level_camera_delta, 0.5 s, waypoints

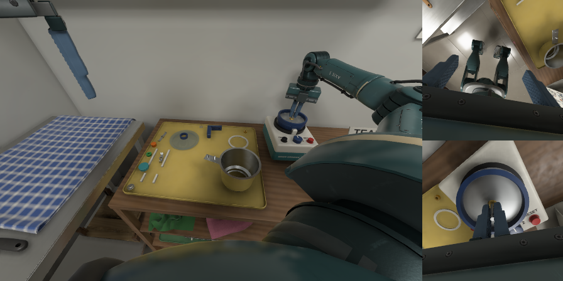R 356 359 571, 0 100 1, 91 0 -41, 7. L -212 83 161, 0 100 0, 82 0 57, 110. Base. Head -35 42. Camera 1308, 0 67 74, 100 0 0

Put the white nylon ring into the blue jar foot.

R500498500500500500513 L500500500 B500500500
